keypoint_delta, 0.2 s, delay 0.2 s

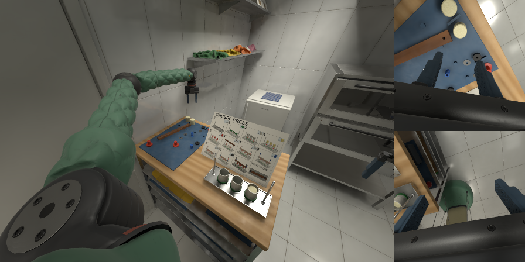R 566 342 217, 0 100 0, 74 0 -67, 110. L -41 411 1020, 0 100 -1, 100 0 8, 53. Base. Head 42 34. Camera 1542, 0 57 82, 100 1 0

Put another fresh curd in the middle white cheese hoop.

R499500500 L498595511500500503500500503
